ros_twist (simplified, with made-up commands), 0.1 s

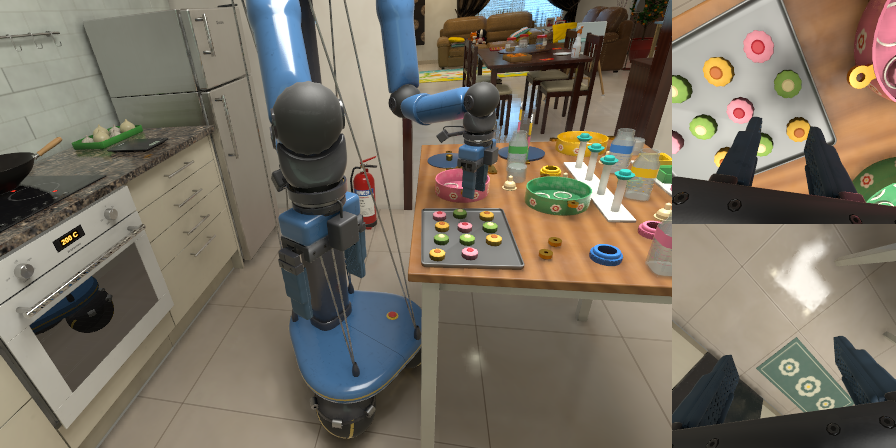R 491 -525 201, 0 0 -100, 0 100 0, 94. L 415 69 92, -1 1 -100, 6 100 1, 43. Base. Camera 800 -799 519, -63 61 -48, 73 68 -10

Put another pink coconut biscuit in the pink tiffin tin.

right_twist: {linear: {x: 0.000, y: 0.000, z: 0.000}, angular: {x: 0.00, y: 0.00, z: 0.00}}
right_gripper: {position: 0.094}
left_twist: {linear: {x: 0.098, y: -0.217, z: -0.006}, angular: {x: 0.00, y: 0.00, z: 0.00}}
left_gripper: {position: 0.043}
cmd_vel: {linear: {x: 0.000, y: 0.000}, angular: {z: 0.00}}
